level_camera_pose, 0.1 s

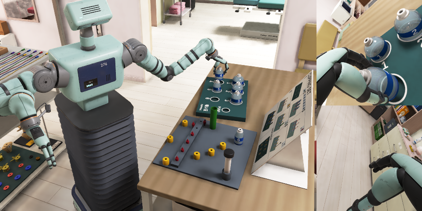R -404 693 792, 0 100 0, 59 0 -81, 81, tips 13 -10 103, 18 89 104, 3 90 105. L 353 834 1681, -1 100 -1, -100 -1 -1, 45, tips 13 -2 105, 20 -59 105, 5 -60 105. Base. Camera 925, -2 53 85, 100 3 0
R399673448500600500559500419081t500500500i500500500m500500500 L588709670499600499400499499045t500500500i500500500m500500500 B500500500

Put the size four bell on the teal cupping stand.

L588711670499600499400499499030t501487500i499508498m500504499
